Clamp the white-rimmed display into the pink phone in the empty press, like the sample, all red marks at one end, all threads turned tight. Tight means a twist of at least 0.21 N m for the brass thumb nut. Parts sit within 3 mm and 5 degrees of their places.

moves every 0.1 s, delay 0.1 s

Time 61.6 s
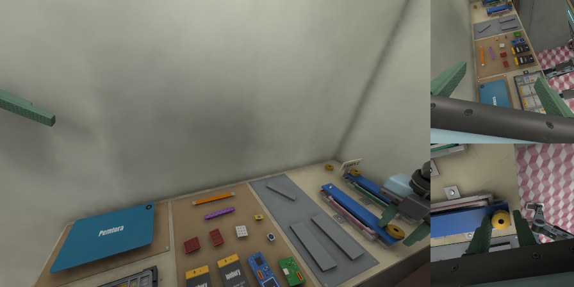C530 R602588304500600499554500416035e645551243 L438524291579558517498530405110e364553245

R500500500500444501500
R500500500500444501500
R500500501500448500500
R500500500500468500500
R500500500500492500481
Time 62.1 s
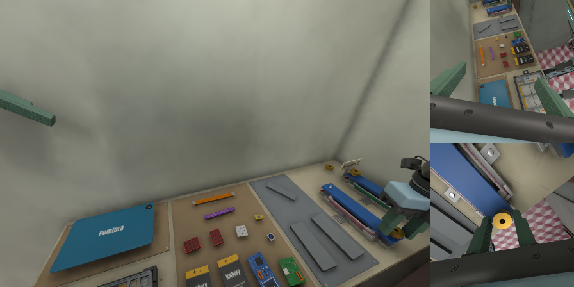C530 R602588304500600500599500488035e645551243 L438524291579558517498530405110e364553245

R500500500500521500500
R500500500500543500500
R500500500500552500500
R500500500500554500500
R500500500500554500500
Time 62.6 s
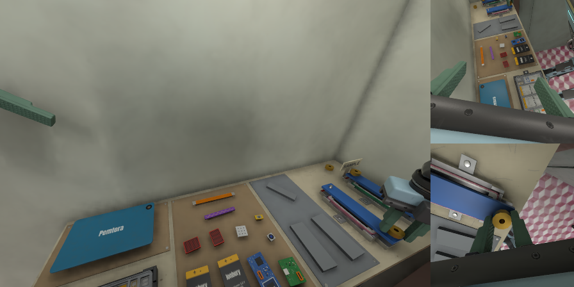C530 R602588304499600500569500427028e645551242 L438524291579558517498530405110e364553245

R500500500500554499500
R500500500500554499500
R501500499500554499500e502495499
R501500499500553500500
R501499499500550500500
